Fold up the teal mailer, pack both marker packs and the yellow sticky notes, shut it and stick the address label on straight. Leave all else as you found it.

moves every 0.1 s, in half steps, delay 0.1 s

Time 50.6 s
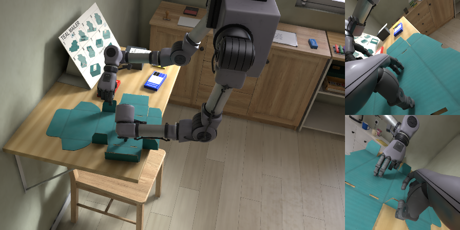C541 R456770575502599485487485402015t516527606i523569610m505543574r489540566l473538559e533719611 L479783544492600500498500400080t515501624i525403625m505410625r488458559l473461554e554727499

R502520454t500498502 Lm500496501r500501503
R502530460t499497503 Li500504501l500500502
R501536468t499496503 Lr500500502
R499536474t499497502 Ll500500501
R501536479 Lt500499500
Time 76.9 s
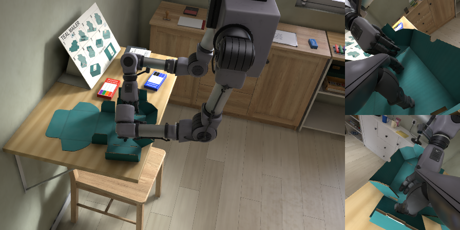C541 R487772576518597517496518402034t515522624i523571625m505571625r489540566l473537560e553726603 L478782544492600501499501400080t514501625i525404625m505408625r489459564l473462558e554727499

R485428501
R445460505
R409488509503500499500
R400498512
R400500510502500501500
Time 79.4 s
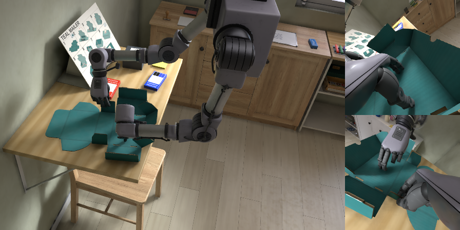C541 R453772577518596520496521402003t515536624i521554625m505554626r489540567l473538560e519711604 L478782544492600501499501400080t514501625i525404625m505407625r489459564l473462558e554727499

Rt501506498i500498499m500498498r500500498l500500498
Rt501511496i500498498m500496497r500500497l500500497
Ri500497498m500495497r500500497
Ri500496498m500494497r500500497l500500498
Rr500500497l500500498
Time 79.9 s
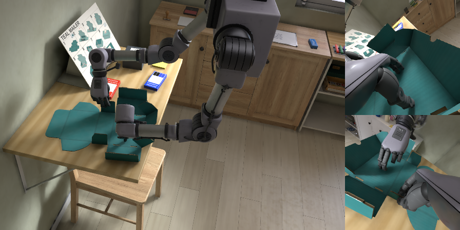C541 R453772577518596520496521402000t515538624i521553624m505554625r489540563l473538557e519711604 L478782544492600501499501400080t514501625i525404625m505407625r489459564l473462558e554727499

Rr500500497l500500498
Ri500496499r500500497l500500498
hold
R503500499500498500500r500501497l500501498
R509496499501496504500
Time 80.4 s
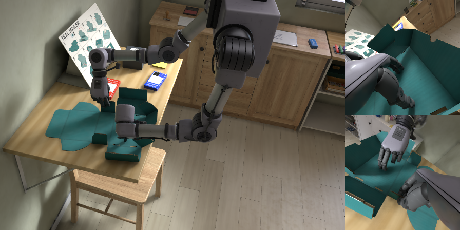C541 R453772577518596520496521402000t515538624i521553625m505554625r489540559l473538554e519711604 L478782544492600501499501400080t514501625i525404625m505407625r489459564l473462558e554727499

R518492498502496507500
R526490499501498509500r500501499l500501498
R530488498500500511500
R534490500500500513500
R537494499502500513500t502509497r500501499l500501499
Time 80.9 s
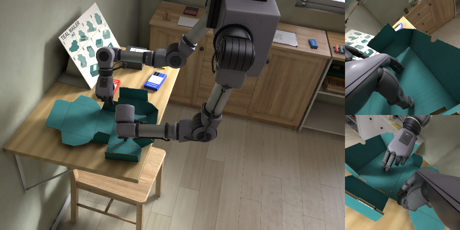C541 R458770577509598520497521402000t514538624i521553625m505553625r488542556l472539551e527716603 L479782544492600501498501400080t513500625i525404625m505407625r489459564l473462558e554727499

R541498498502500513500
R541504498502500513500
R543510499501500515500
R544516497500500513500
R543522499500500513500t504510497m500497499
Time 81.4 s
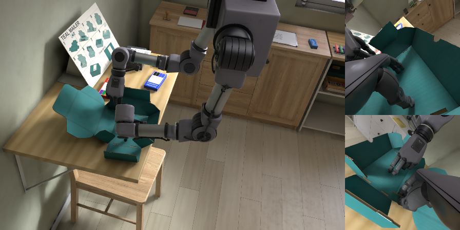C541 R467770577494598521493521402000t514538624i521553624m505552624r488543556l472540551e543724602 L479782544493600501498500400080t514500625i525404625m505406625r489459564l473462558e554727499

R537526499502500513500
R534530500502500511500
R530528500501500509500
R525528501501500509500
R519528501500500506500
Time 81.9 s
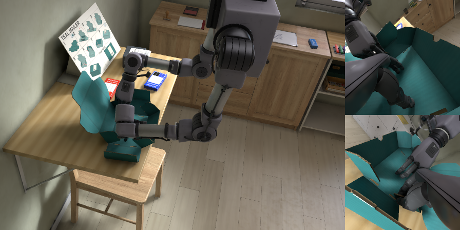C541 R474774577482596522491521403000t516538624i521552624m505551624r488543556l472540551e558727602 L479782544493600501498500400080t514500625i525404625m505406625r489459564l473462558e554727499

R511524500
R506520502 L505510493
Rt500511496 L505496493
R502510501 L504480495
L501462498t501502500i500500501m500499500r500500502l500500501
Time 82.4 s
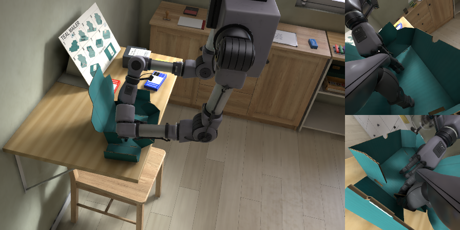C541 R476777576480596522491520402000t516538624i521552624m505551624r488543556l472540551e562727602 L480782543493600500498500400079t514500625i525406625m505406626r489459564l473462558e555727499

L505452493504500501500t501499500i500503500m500502500
L519450471514502507500t500495500i499506500m500506500
L535448451523504513500t500491500i499509500m500510500
L542448443524504515500t500490500i499510500m500511500
Rm500498500 L541450447526504516500t500490500i499510500m500511500
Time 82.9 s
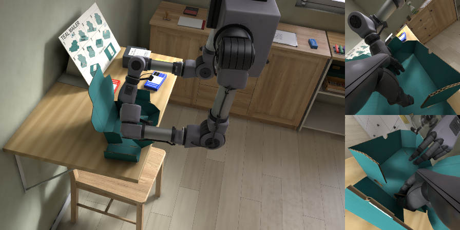C541 R476777576480596521491520402000t516538624i521552624m505551624r488543556l472540551e562727602 L484768536486598512496511401065t515494625i524414626m505413626r489459566l473462559e561728492

L538454448526504516500t500491500i499510500m500511500
L539464446525506513500t500491500i499510500m500507500
L538478448525506513500t500491500i500505500m500505500
L532490454521504512500t500497500i500504500m500504500
L516498474512502507500t500497500
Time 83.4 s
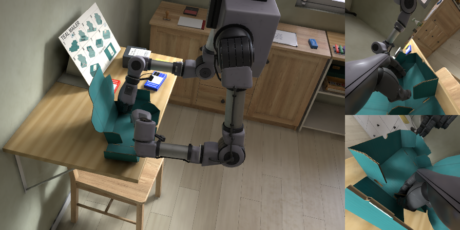C541 R476777576480596521491520402000t516538624i521552624m505552625r488543556l472540551e562727602 L494758523474590535489533406038t515480625i523427626m505426626r489459566l473462559e575724469

L502502494504500501500t500497499i500503499m500503499r500500499
Lt500498500i500500499m500501500r500501500
Lt500499500
Li500499500m500499500
Rt500516494i500494498m500495497 L500514500500502500500
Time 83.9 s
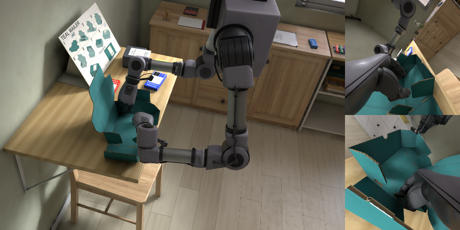C541 R476777576480596522491520402000t516538624i521552624m505552625r488543556l472540551e562727602 L495758522473588538488536407034t515478625i523429625m505429625r489460566l473462559e578723465

Rt500517493m500494497 L501534498500506500500
L501548498500506500500
Ri499493498 L501552498499506502500t500498499i500499500
L501538504499506502500t500495499i500503500m500504500
L500516511t500495500i499506500m500507500
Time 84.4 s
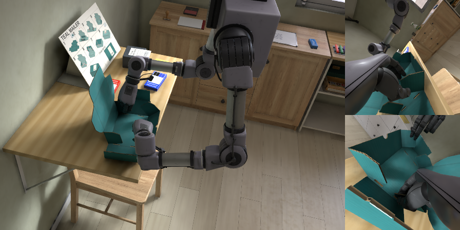C541 R476778576480596522491520402000t515539623i521552625m505552624r488543556l472540551e562727602 L495768521474588539483536408033t515476624i523428625m505429625r489460566l473462559e577724468

Li499509500m500510500
L501500503t500497500i500504500m500505500
L500500500t500496500i500504500m500504500
Lt500496500i500503500
Lt500496500i500504500m500505500
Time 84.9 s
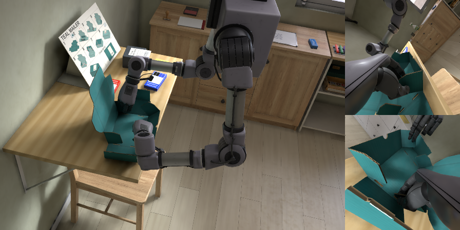C541 R476778576480596521491520402000t515539623i521552625m505552624r488543556l472540551e562727602 L495769523474588539482536408018t515470624i522437625m505438625r489460566l473462559e576724470

Lt500496500i500504500m500505500
Lt500496500i500504500m500505500
Lt500496500i500504500m500505500
Lt500495500i500505500m500505500
Lt500495500i500505500m500505500
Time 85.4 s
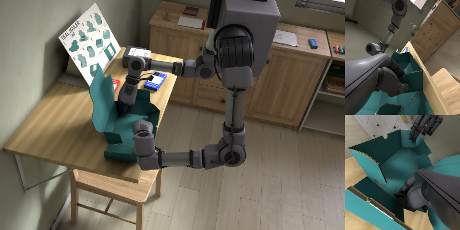C541 R476778576480596521491520402000t515539623i521552625m505552624r488543556l472540551e562727602 L495769523474588539482536408005t515465624i521443625m505446625r489460566l473462559e576724470

Lt500499500i500505500
Lt500496498i500501499m500503498
Lt501488496i500503498m500505497r500499498l500500498
Lt502481493i500506497m500508495r500500497
R499510502501504496500 Lt502481493r500500497l500500497
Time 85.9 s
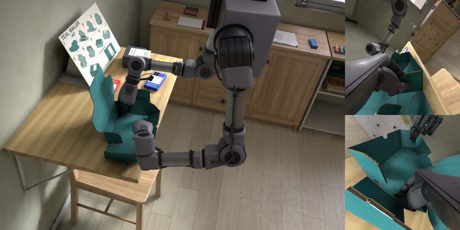C541 R476778576480596521491520402000t515539623i521552625m505552624r488543556l472540551e562727602 L495769523474588539482536408000t515462624i521447625m505448625r489460565l473462558e576724470

R502514501501510492500 Li499507497m500509495r500500497
R504518499500510494500 Lr500500497l500500498
R506520502502504501500i499493497m500496499 Lr500500497l500500498
R506522502501500504500 Lr500500497l500500498
R505520504501500504500
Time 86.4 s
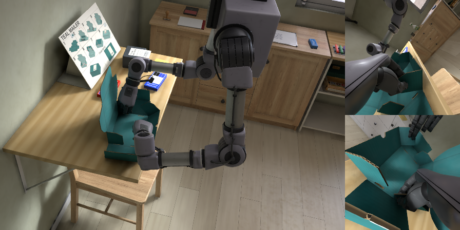C541 R477780576483596523486520403000t515538623i521552625m505551624r488543555l472540551e562727601 L495769523474588539482535408000t515461624i521447624m505448625r489460560l473462555e576724470

R503518503 Lr500499497l500499498
hold
hold
Lm500510495r500499499l500499498
hold
L497502501501500496500
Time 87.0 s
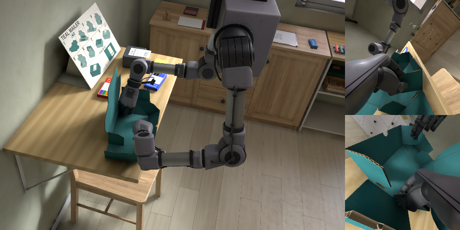C541 R477781576481595523486520403000t515538623i521552625m505551624r488543554l472540551e564728601 L495769523474588539482535408000t515461624i521447624m505448625r488459556l472461552e576724470

L493504502501498492500r500499499
L487506502499498485500
L482506502498500476500
L480508503496502469500
L478510507497506467500
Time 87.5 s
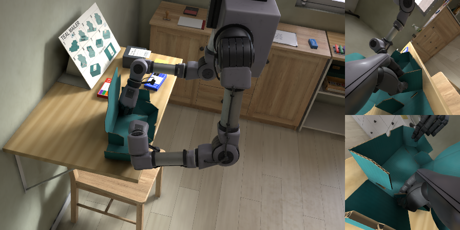C541 R477781576481595523486521403000t515538623i521552625m505551624r488543554l472540551e564728600 L493770523487591539488537408000t515461624i521447624m505448625r488457555l472460551e571725471

L478510507497508467500
L481512506496508469500
L481514506496508469500
L482514508495508468500
L482516508496510475500
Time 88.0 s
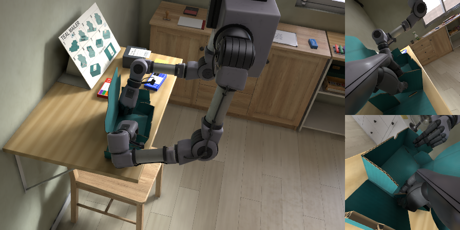C541 R477781576480595523486521403000t515538623i521552625m505551624r488543554l472540551e565728600 L488772524517592536492537408000t515461624i521447624m505448625r488457555l472460551e553726475

L482520508498510489500
L485524507499510497500
L487528506
L490526503500504500500t502485494m500511493
L499522502
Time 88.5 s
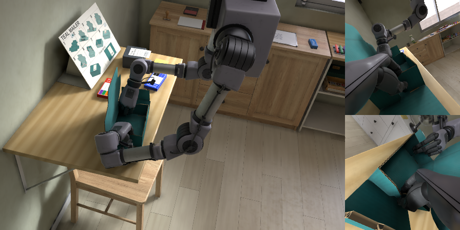C541 R477781576481595523486521403000t515538623i521552625m505551624r488543554l472540551e565728600 L484776526527590533488537408000t516460623i521446625m505447626r488457555l472460550e540724480

L502522501t501484494m500510494
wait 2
Rt501513496i500495498m500498499r500500501
Rt500504499i500499500m500499500
Rt500499500i500501500m500501500
hold
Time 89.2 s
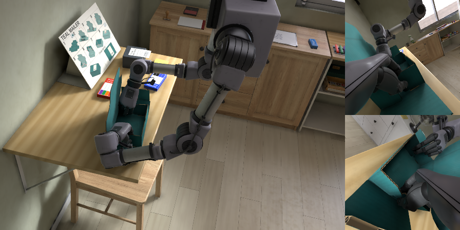C541 R477781576481595523486520403000t515537624i521553625m505552625r488543554l472540551e564728601 L483777526525591533486537408000t516458623i521446625m505446626r488457555l472460550e539723480

Ri500501500m500501500
Rt500500499i500502500m500501500r500500501
Rt500498499i500504500m500504500
Rt500493500i501509500m500510500r500498503l500499503
Rt500490500i501510500m500511500r500499506l501498505
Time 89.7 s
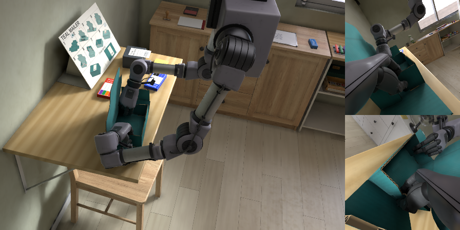C541 R477781576481595523486520403006t515534623i521555625m505555624r488543554l472540551e564728601 L483777526525591533486537408000t516458623i521445625m505446626r488457555l472460550e539723480

Rt500490501i501510501m500508501r500497512l501498506 L503518503
Rt500491501i501509501r500498509l500499505
Ri501509502r500499509l500500504
R501504503t501494501i501511502m500502500r500500503l500500502
R501496503i501511502r500500501
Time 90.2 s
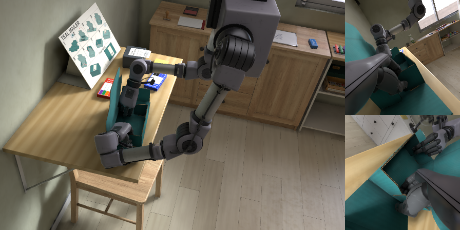C541 R477781576481596523486520403025t515524624i522561624m505565625r489540567l473538559e564728601 L483777526525591533486537408000t516458623i521445625m505446626r488457555l472460550e539723480

R501484503t501494500i501515502m500504500r500500498
R501462503t500499500i501512501m500504500r500500499
R499438502i500502500m500504500
R499414502t499503500i500496500m500503500
R501400503t499503500
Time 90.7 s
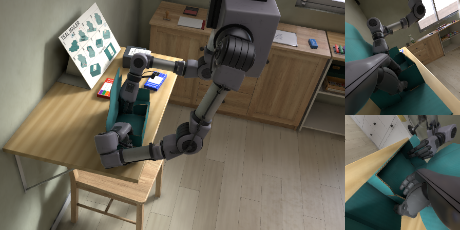C541 R477771576481596523486520403039t516519625i523576626m505570625r489540566l473538559e564728601 L483777526525591533486537408000t516458623i521445625m505446626r488457555l472460550e539723480

R505402510 L504512501
R510416519499498497500t500501500i500498500 L504506501
R511434528489492494500t500501500 L503502503
R512452538480484491500 L501498503
R511472545474482489500 L501498503
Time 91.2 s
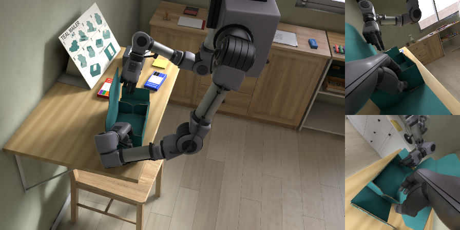C541 R479748580482597517490515402034t515522624i523571626m505571625r489540566l473538559e559727608 L483776526526591533487537408000t516458623i521445625m505446626r488457555l472460550e539724480

R511482546471484487500 L502502501
R513490547466488488500 L502508501499498502500
R513496547466494488500 L500514500
R514504550466498488500 L500518500501500504500
R514508550465502490500 L500522500501500504500
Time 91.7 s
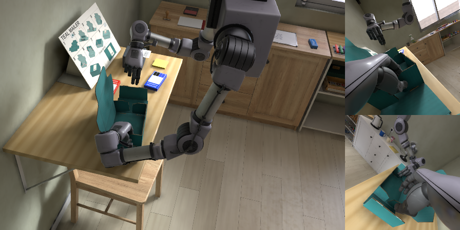C541 R483744591492599487502487401034t515522624i523571626m505571625r489540566l473538559e557722631 L483776526524591533487537408000t516458623i521445625m505446626r488457555l472460550e540724480

R514514550467508492500
R514524550468512495500
R513544545472514496500
R512558536478514496500
R506538519487508500500
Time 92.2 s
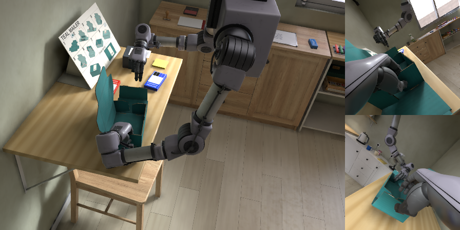C541 R487751603496591459492459409034t515522624i523571626m505571625r489540566l473538559e565717643 L483777526521592533486537408000t516457623i521445625m505446626r488457555l472460549e541724479

R502514507
R499502502502502501500
hold
hold
hold
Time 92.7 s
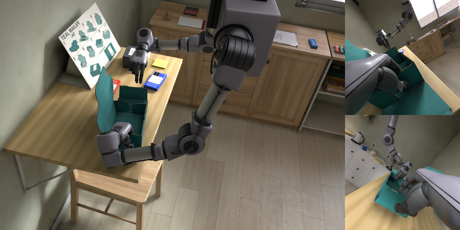C541 R488754604494590456489456411034t515522624i523571626m505571625r489540566l473538559e567717643 L483777526521592533486537408000t516457623i521444625m505446626r488457555l472460549e541724479

hold
R501498503
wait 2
R499498497502498501500
R490494481513492500500i500501500 Lt501485494i499511496m500512494
R481490463523488502500 Lt501484493
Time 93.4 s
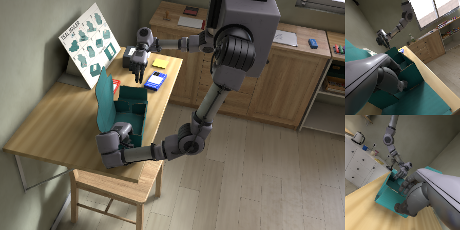C541 R488754604494590457490456411034t515522624i523571626m505571625r489540566l473538559e567717643 L483777526521592533486537408000t516457623i521444625m505446626r488457555l472460549e541724479

R476488455528490504500
R478490456530492505500
R477492458532494505500
R478494456532496505500
R479498454531500507500
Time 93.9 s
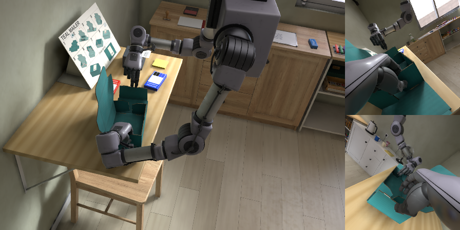C541 R482752593494598481499481402034t515522624i523572626m505571625r489540566l473538559e558721633 L483777526521592533486536408000t516457622i521444625m505446626r488457555l472460549e541724479

R478502456531502507500
R480508456531506507500
R480514456529508508500
R482534462527510508500
R486552469523510506500
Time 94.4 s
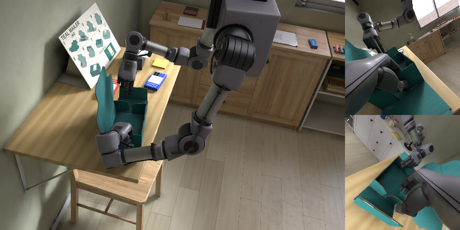C541 R476754582487599511496510401034t515522624i523572626m505571625r489540566l473538559e553725613 L483777526521592533486536408000t516457622i521444625m505446626r488457555l472460549e541724479

R492556482513506505500
R498556495
R501552503
R501546503t500502500i500496500m500498500
R501528498t500505500i499493500m500495500
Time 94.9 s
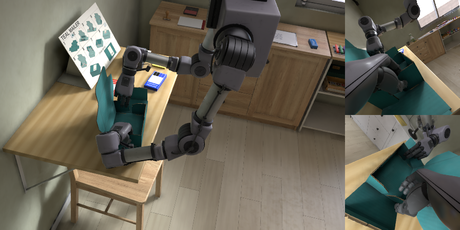C541 R473768578485596522491521403034t515522624i523572626m505571625r489540566l473538559e556727603 L483777526521592533486536408000t516457622i521444625m505446626r488457555l472460549e541724479

Rt500505500m500491500
R501500498t500505500i499493500m500495500
R500500500t500505500i499493500m500495500
Rt500505500i499493499m500495500
Rt500504500i499493499m500495500
